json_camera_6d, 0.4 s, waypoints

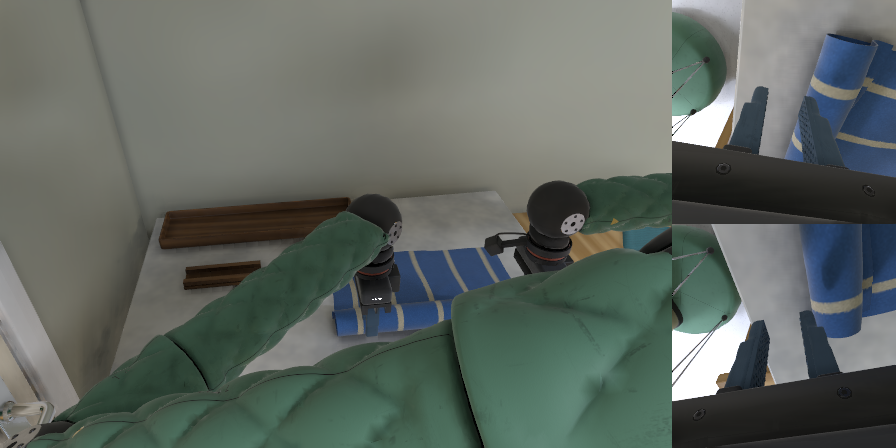R 344 148 899, 2 82 57, -10 -57 82, 28. L 59 169 878, 2 82 58, -10 -57 81, 28. Base. Camera 714, -2 -82 -57
{"right": {"position": [0.344, 0.148, 0.899], "rotation": [-0.995, 0.075, -0.071, -0.101, -0.570, 0.815], "gripper": 0.028}, "left": {"position": [0.059, 0.169, 0.878], "rotation": [-0.994, 0.076, -0.075, -0.105, -0.572, 0.814], "gripper": 0.028}, "base": [0.000, 0.000, 0.000]}

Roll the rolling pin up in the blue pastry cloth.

{"right": {"position": [0.344, 0.154, 0.906], "rotation": [-0.995, 0.075, -0.071, -0.101, -0.569, 0.816], "gripper": 0.028}, "left": {"position": [0.059, 0.175, 0.886], "rotation": [-0.994, 0.076, -0.074, -0.105, -0.571, 0.814], "gripper": 0.028}, "base": [0.000, 0.000, -0.001]}
